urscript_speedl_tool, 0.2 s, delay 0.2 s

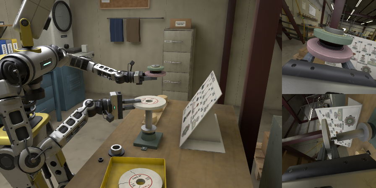R -14 352 912, 97 0 23, 0 100 0, 13. L 80 326 1290, 100 -4 -4, -4 0 -100, 69. Base. Camera 544, 0 32 95, 100 1 0

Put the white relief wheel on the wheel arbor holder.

speedl(in_tool([-0.003, 0.050, -0.004, 0.00, 0.00, 0.00]), a=5) # right
rq_move(255) # right
speedl(in_tool([0.000, 0.000, 0.000, 0.00, 0.00, 0.00]), a=5) # left
rq_move(119) # left
set_base([0.000, 0.000, 0.00])
